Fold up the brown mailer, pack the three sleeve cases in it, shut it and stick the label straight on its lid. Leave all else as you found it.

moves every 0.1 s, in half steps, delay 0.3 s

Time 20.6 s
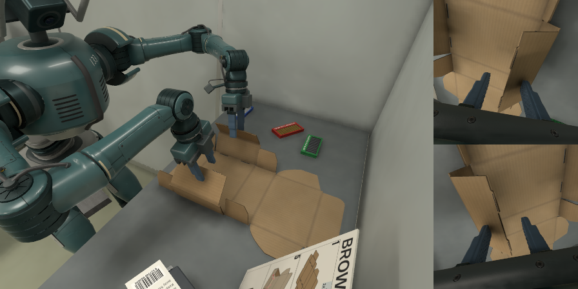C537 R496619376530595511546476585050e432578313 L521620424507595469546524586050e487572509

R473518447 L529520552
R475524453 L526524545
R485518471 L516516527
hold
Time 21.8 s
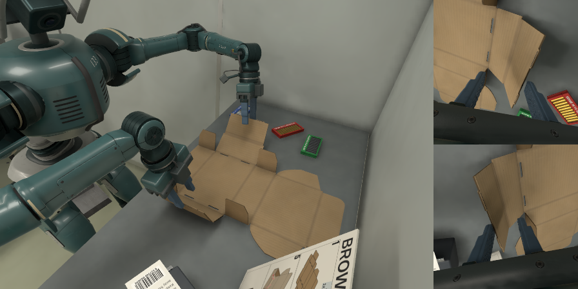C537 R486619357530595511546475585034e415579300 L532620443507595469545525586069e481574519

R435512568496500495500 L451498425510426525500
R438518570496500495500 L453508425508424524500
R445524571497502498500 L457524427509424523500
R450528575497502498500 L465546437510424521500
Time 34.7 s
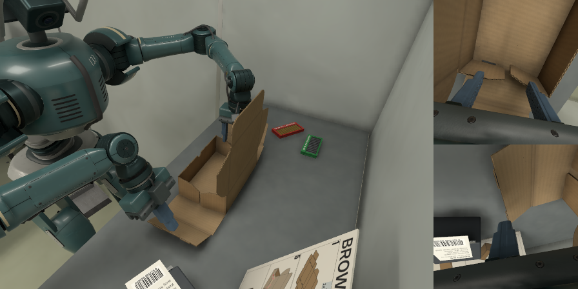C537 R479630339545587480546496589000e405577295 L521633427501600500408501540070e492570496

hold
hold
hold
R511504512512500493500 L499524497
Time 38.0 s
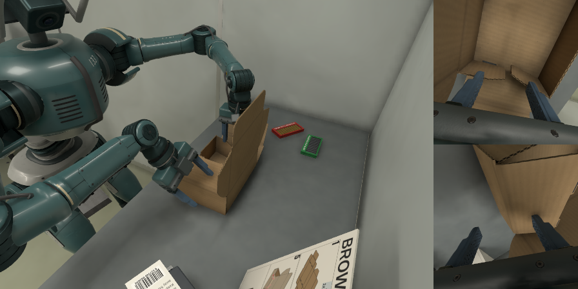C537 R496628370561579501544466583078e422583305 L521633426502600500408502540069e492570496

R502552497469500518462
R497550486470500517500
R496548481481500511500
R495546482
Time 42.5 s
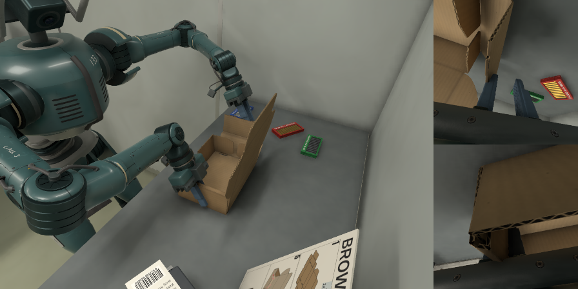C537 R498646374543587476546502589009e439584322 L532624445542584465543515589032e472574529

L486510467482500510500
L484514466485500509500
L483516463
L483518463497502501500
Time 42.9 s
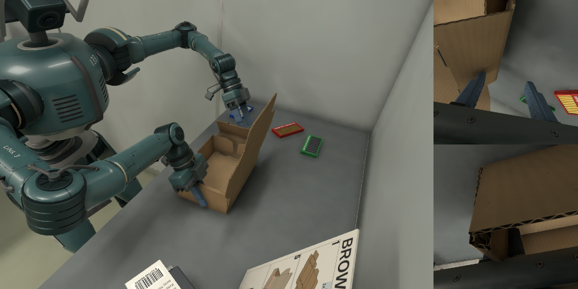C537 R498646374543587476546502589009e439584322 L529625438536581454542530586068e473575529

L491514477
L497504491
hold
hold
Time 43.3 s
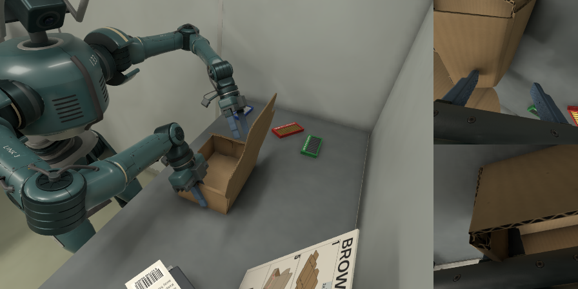C537 R498646374544587475546502589009e439584322 L525628431534579449541536584085e475576526

L487518472516500494460
L478534450529500488460e551492435
L484540459532500483460e550492430
L495542485532500483460
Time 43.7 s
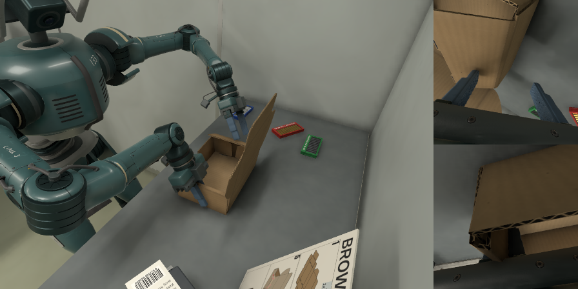C537 R498646374544587475546502589009e439584322 L525629430535580450541535584085e476576526

L502546504531500485460
L509550513529500488463
L512546518520500491500
L511544516
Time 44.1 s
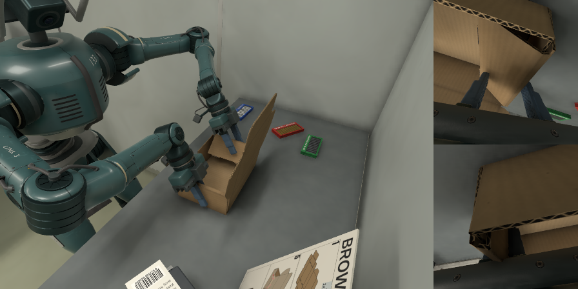C537 R498646374543587475546502589009e439584322 L522637423544584470544509589049e485575513

L505542510503500499500
L503544509
L505538508
hold
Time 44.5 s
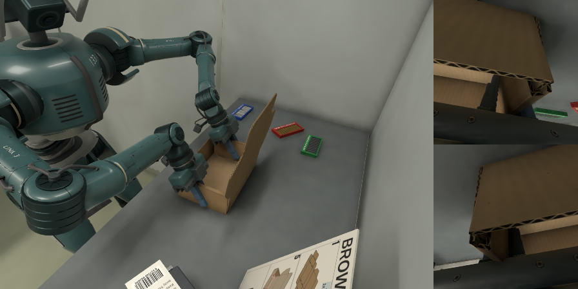C537 R498646374543587475546502589009e439584322 L523644425549584478545497589020e488578508

L505534508
hold
L506532506503498499490
L506528506503498499490
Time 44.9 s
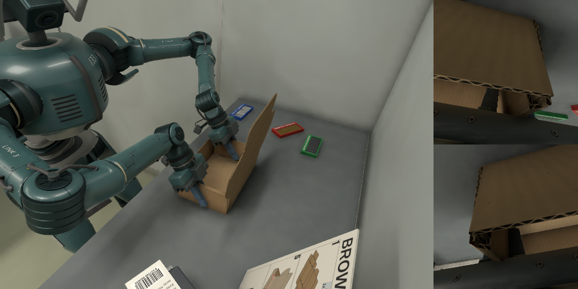C537 R498646374543587475546502589009e439584322 L523646425549585478545497589019e488579508

L506524506504498498491
L506518506504500498491
L504514505504500498492
L504508505505500496492
L504504505505500496492
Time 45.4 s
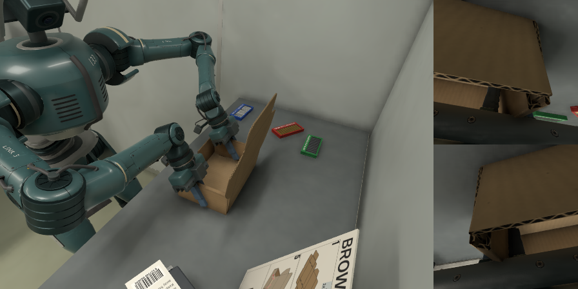C537 R498646374543587475546502589009e439584322 L523646425548585478545498589017e487579509

L505502503505500496493
L503500502505500496494
L502498501505500496494
L503496499505500496494
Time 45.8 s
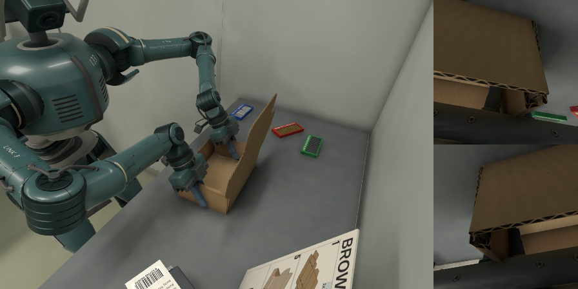C537 R498646374543587475546502589009e439584322 L523646426548585478544498590013e487578509

L503496499505500496495
L503498499503500495495
L503500499503500495495
hold
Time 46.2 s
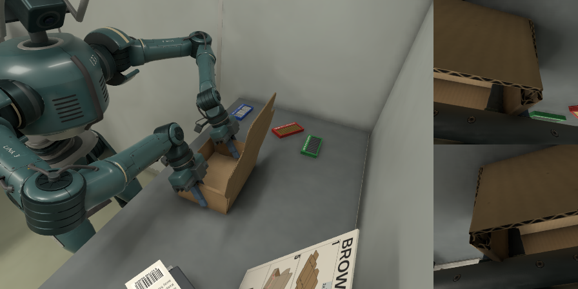C537 R498646374544586476546502589009e439584322 L523646426548585478544498590009e487578509

R503516495492500497510 L503502499504500498510
R507516497495498497507 L501508498501498498507
R508520498497498493500 L501516498499498497500
R506528499497498493500 L497526501500500500500
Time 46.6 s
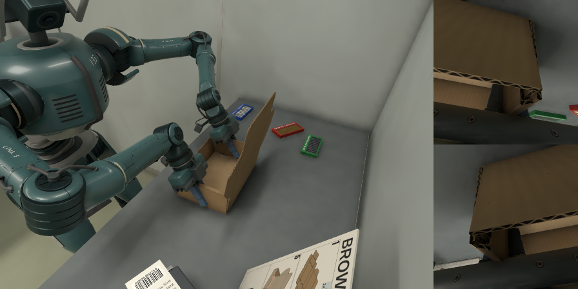C537 R498646373544586475546502589009e439584322 L523645426548585478545498589009e487578510

R503538499 L496534502
R501542498 L495538504
R499546497 L495542504
R499546497 L495542504
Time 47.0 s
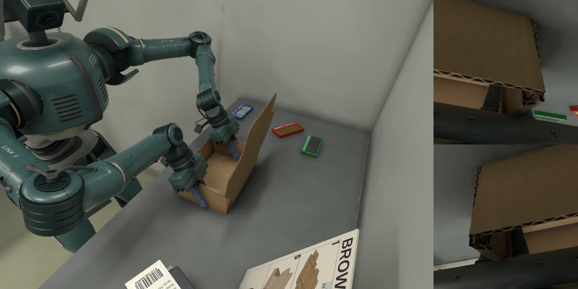C537 R498646374546586477544500590016e438584321 L523646426548585477545499590016e487579509

R499548497 L496544502
hold
L498542503
hold
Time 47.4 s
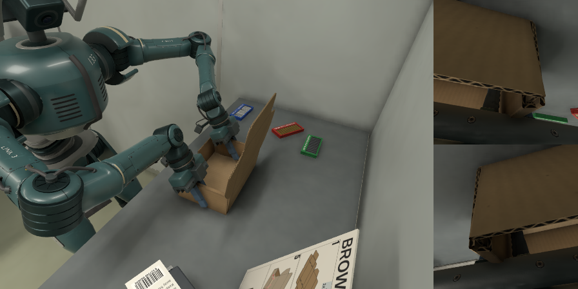C537 R498646374545586478544500590016e438584321 L523646426547586478545499589016e487579509

hold
hold
hold
hold
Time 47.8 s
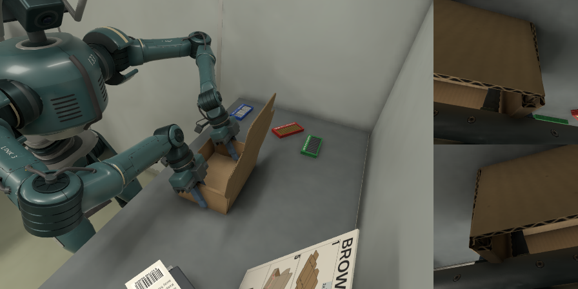C537 R498647374544587479544500590016e438585321 L523647426545586478545499589016e487579509

hold
hold
R504522493491502492524 L501518503498498492524
R507500493 L503500502
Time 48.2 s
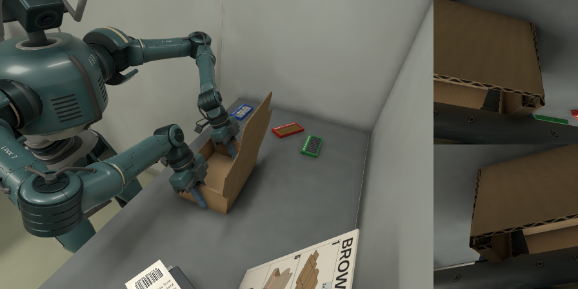C537 R498646374544587479544500590016e438584321 L523647426545587478545499589016e487579509

R507490493 L504490500e498492506
R508484495 L503484499
hold
R503494499 L502496501
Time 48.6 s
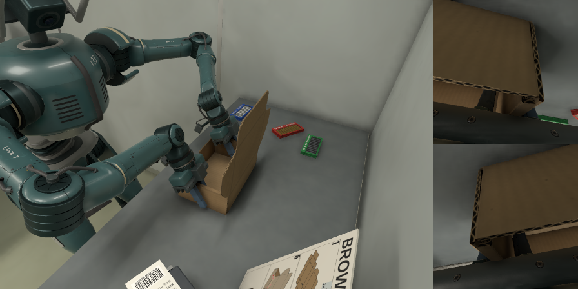C537 R498646374543587478544501590024e438584321 L523646426545587478545499589030e487579509

hold
hold
hold
hold
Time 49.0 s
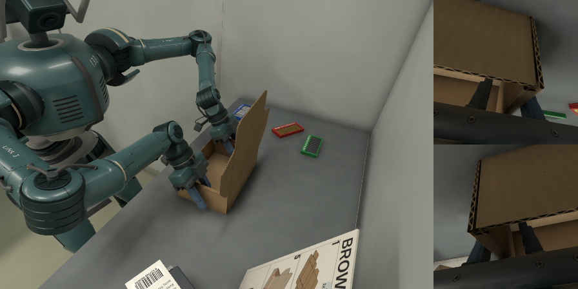C537 R499644373546585475544502590040e439583322 L523644426548585478545498590040e487577510

L500504500
R497502501
hold
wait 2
R497472501500500500538 L496470502500500500540
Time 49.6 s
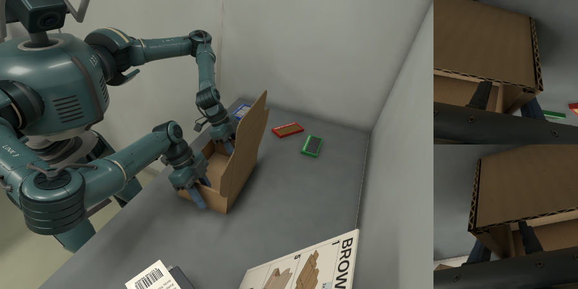C537 R499644373547585475545502590040e439583321 L523644426548585478544498590040e487577510

R493440503 L491440503
R488430507 L487432506
R483440504 L486440510501498503500
R468442484503500507500 L494444520500486507500
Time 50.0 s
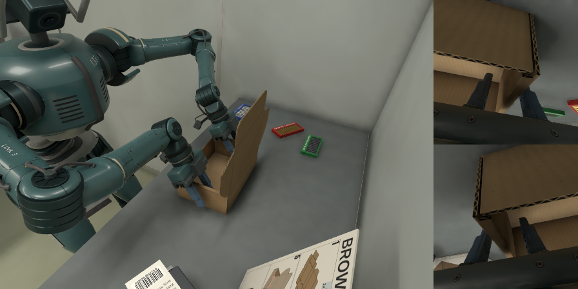C537 R498639373547585475545502589049e438581321 L523640426548585478544498590048e487576510

R453440462505500510500 L499448531497474512500
R447440454507500512500 L505452541496466514500
R447442454507500512500 L507462552497464512500
R447442454507500512500 L509476560497466512500
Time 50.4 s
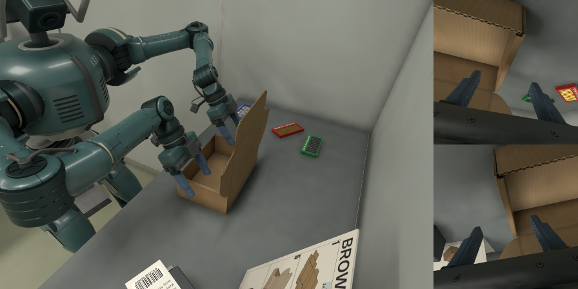C537 R494627373545586476545501590078e436574318 L521628429547586480540500591079e484571514

R445440453506500513500 L511484564498466511500
R447440454506500513500 L512494567500466512500e479494525
R452446457507500512500 L512498567498464511500
R470468473 L510500569499464509500
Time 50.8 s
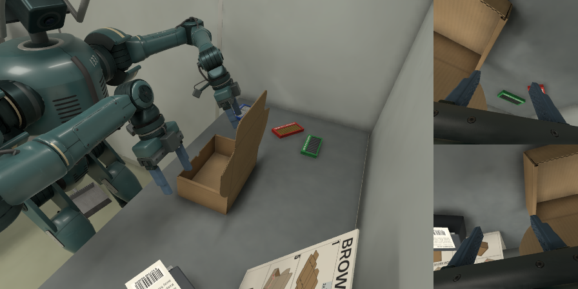C537 R480612361537591482544500590078e424567307 L522618442542590490512506599080e481568519

R489490491 L512502567500464507500
R500500500499500502500 L512506567500464507500
L510508566500464507500
L509508568501464506500
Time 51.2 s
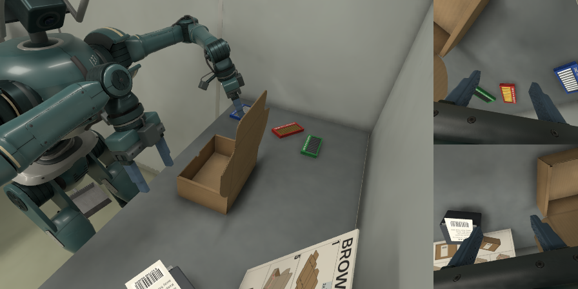C537 R472602354531594485544499590078e414563301 L524618457537593500484507599080e475568525

L510510566502464504500
L510514566502464504500
L510516566502464504500
L510518566503464502500
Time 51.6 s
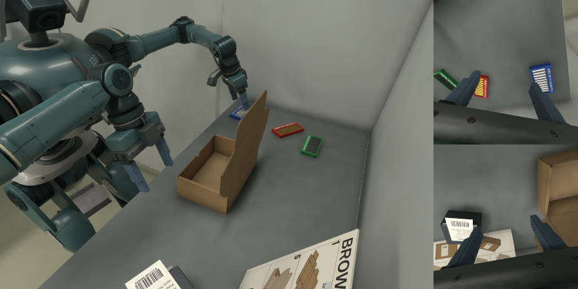C537 R472602354531594485544500590078e414563301 L527619472531595509457505590080e471570530

L511520564504464500500
L510524561504464500500
L509528560504466500500
L508538555504470500500
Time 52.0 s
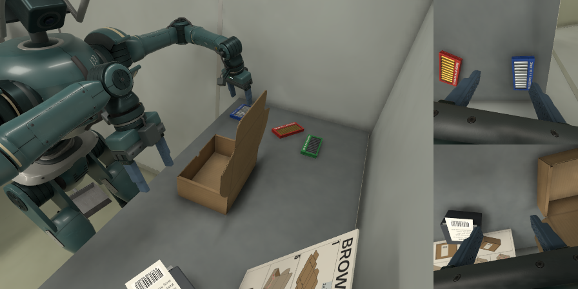C537 R472602354531594485544500590078e414563301 L529623486525595519434502575080e468572533

L507546545503476499500
L504532527503486499500
hold
L501500498
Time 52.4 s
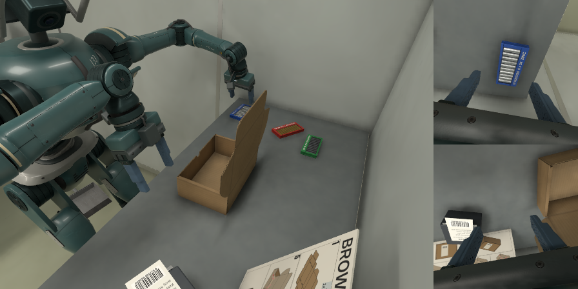C537 R472602354531594485544500590078e414563301 L531630499519594527418500557080e466574535

hold
hold
hold
R500498500
L498498499
